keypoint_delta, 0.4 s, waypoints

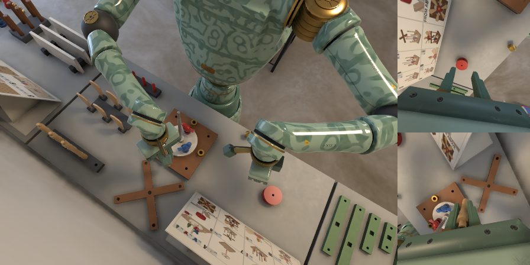R -70 656 196, 14 97 -17, -79 0 -62, 18. L 204 603 143, 20 98 -10, 36 2 93, 38. Base. Camera 832, 4 92 40, 100 -5 0

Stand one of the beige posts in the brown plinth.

R560523493494499505531499518 L500500500 B500500500
